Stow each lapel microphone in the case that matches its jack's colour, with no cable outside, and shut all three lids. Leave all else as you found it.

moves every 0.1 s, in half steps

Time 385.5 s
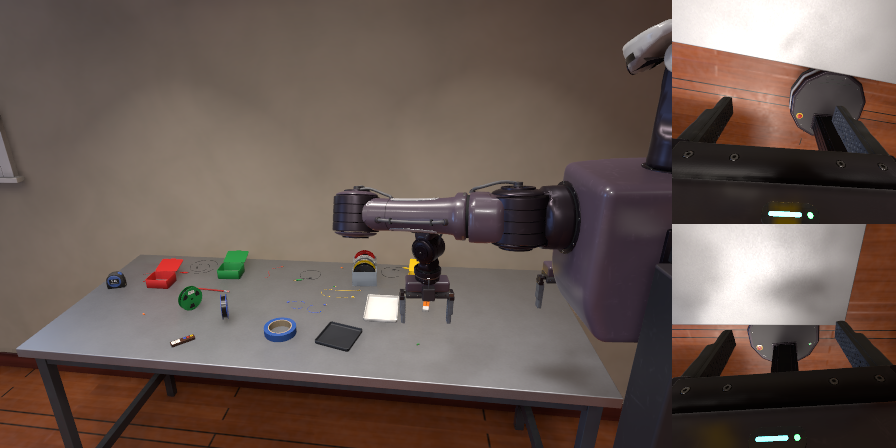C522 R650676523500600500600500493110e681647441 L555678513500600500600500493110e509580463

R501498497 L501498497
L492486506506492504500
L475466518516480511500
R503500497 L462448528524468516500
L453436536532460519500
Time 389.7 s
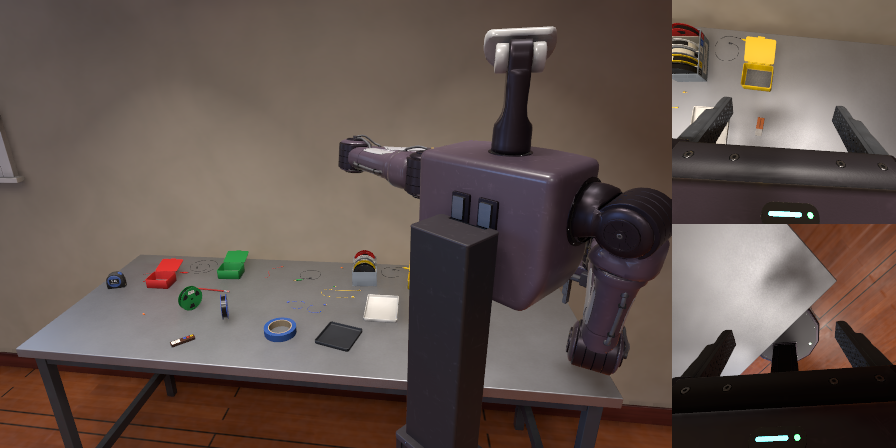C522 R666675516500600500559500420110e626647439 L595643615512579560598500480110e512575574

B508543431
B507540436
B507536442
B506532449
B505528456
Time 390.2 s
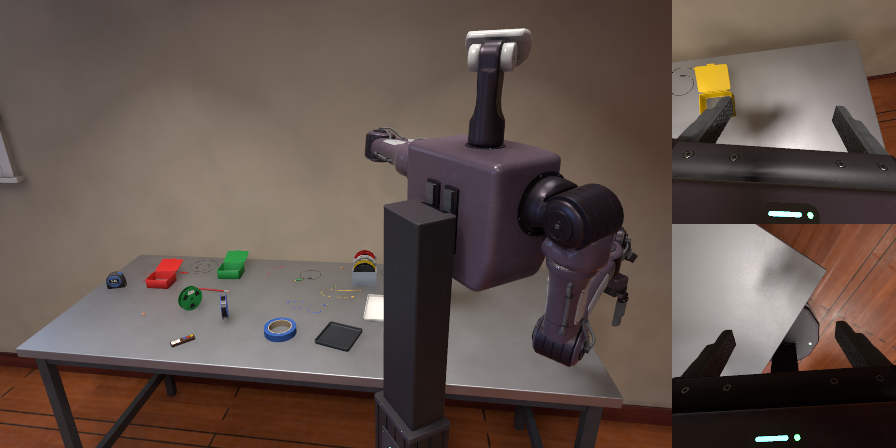C522 R669676512500600500540500408110e612647447 L621644625525579556591500459110e533575605

B504523463
B503518471
B502513479
B501507488
hold
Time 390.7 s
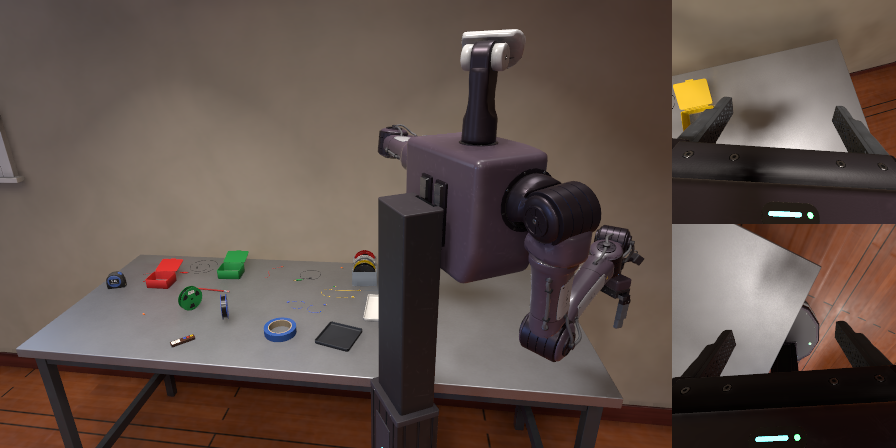C522 R670676511500600500532500405110e607647451 L632644627530579554587500451110e544575616

hold
hold
hold
hold
R500478500503500492500 L482494519500508509460
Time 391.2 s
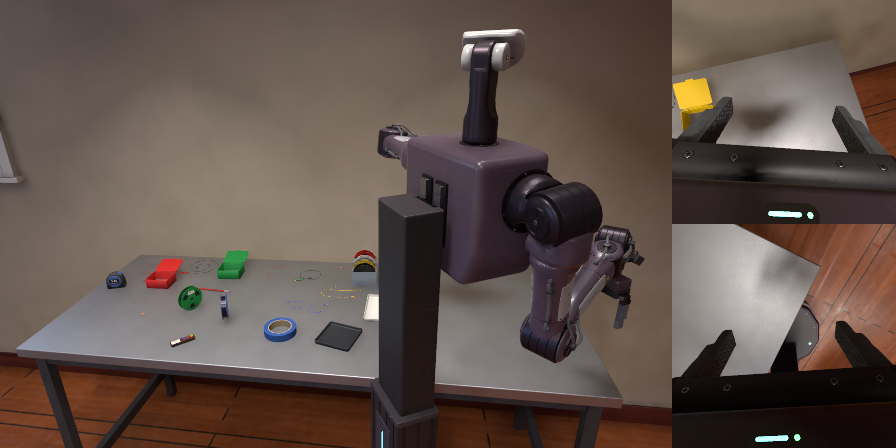C522 R670675511501600500532500405110e607647451 L632643627530579553587501451110e543575616

R504454498507500482500 L464488538500520520460
R504428498510500469500 L442482556497532528460
R506410499512500462500 L428478571495542533500
R509400500514500461500 L422478580494548536460
R510400502514500461500 L427478582493550534460
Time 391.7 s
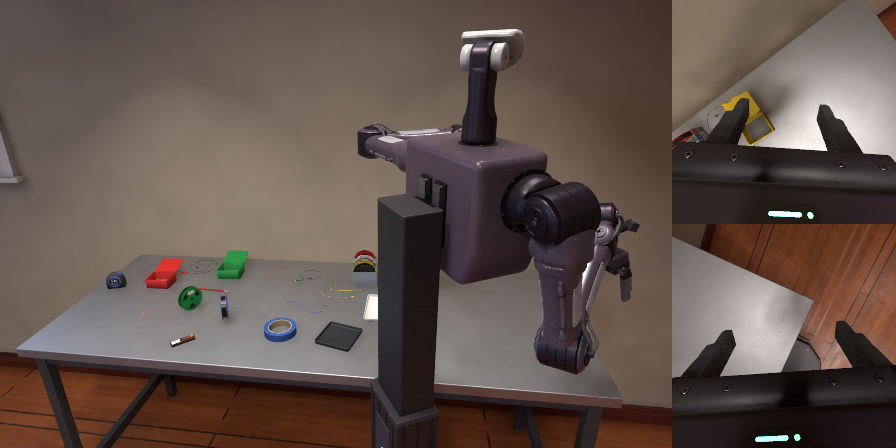C522 R672653511531594511532500405110e611648442 L614639646523589540561519423068e527573610

R512400501515500459500 L430478583493550529460
R512400501515500459500 L428478584496552526469
R509398500514500461500 L425478583500554524500
R506398499513500464500 L423476582501554522500e502476499
R504398498509498472500 L423474584502552519500e507464501
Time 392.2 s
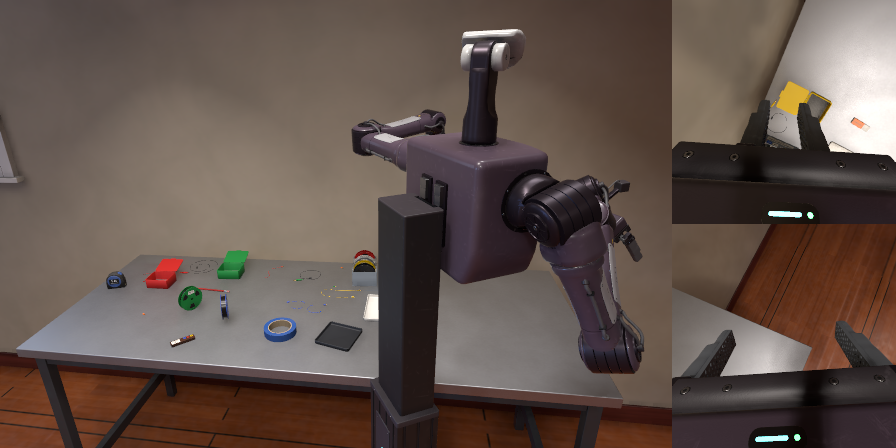C522 R675625512563575521532500405110e628643432 L594633670519594527512525404030e522570607

R501404497505498482500 L425476583504554518500e521460508
R501424497503500492500 L430476583504554520500e532464512
R499446498 L432476583506550519500e544478520
R499470498 L443482564505540515500e540490517
L457486545503530512500e537498514
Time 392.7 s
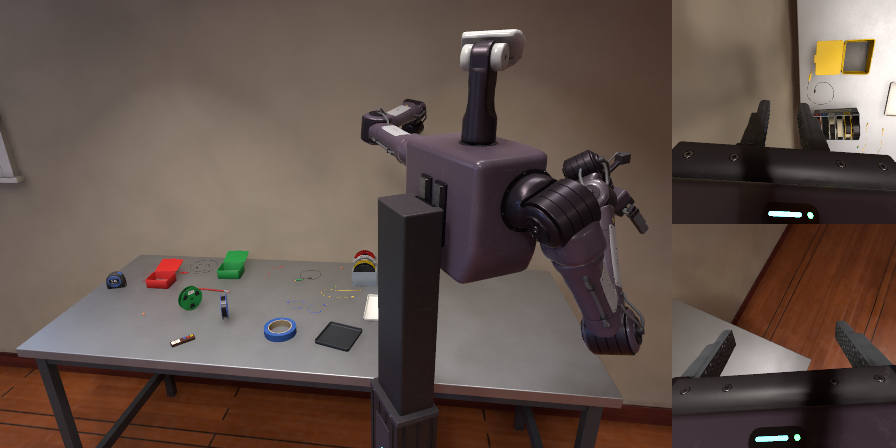C522 R675610513567571523532500405110e634640441 L577628691515596522466526410030e530562610

R499498494 L473490523503518507500
hold
hold
hold
hold
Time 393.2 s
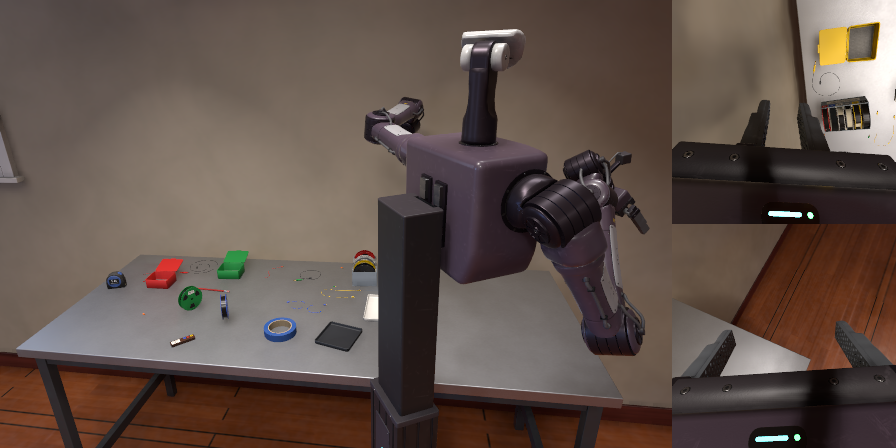C522 R675610512567571523532500405110e634640441 L575627693514596523461526412030e533562612

hold
hold
R498498495
hold
hold
